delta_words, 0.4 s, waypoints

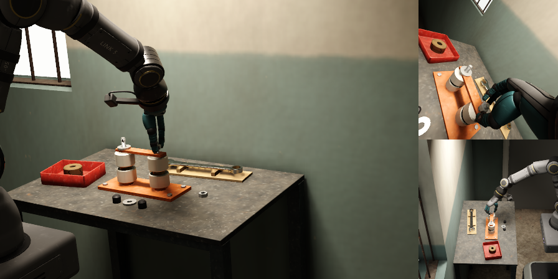R -139 411 1372, 0 100 -1, 9 1 100, 26, tips 13 20 104, 20 58 105, 5 59 105. Base. Camera 1319, -2 28 96, 100 6 0

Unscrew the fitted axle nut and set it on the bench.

R up 1 cw 35 open 1t500500500i500500500m500500500 B500500500
